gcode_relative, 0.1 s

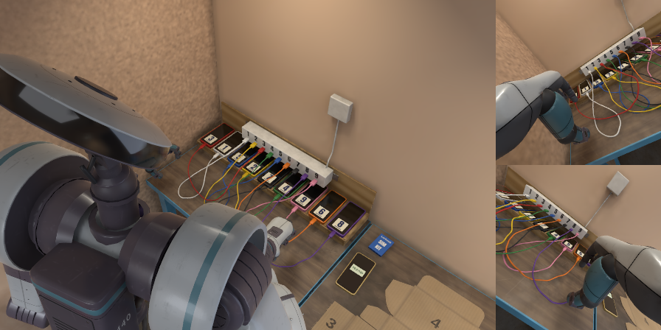R 406 -176 106, 28 -9 -96, 94 -19 29, 46, tips 22 13 153, 21 103 153, 9 54 93. L 523 291 145, 32 -11 -94, -89 30 -34, 46, tips 22 -12 152, 22 -103 154, 9 -55 93. Base. Camera -256 -379 1177, 62 29 -72, 41 -91 -1

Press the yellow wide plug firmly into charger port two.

M2
